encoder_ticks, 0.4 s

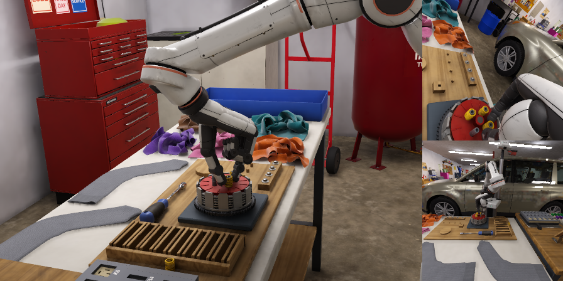R joints -26 40 73 -65 121 102, 605 157 111, -1 -1 -100, -42 -91 2, 2, tips 21 51 176, 22 84 178, 10 64 89, -14 61 80, -31 59 72. Torso joints 453. Base. Camera 11 933 506, 61 -74 -30, -78 -63 -4
1747,2498,2876,1313,3429,3214,2,21,51,176,22,84,178,10,64,89,-14,61,80,-31,59,72,453,0,0,2048

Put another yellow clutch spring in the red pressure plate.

1747,2496,2880,1315,3426,3216,3,21,50,176,22,85,178,9,64,89,-14,62,79,-30,59,72,453,0,0,2048
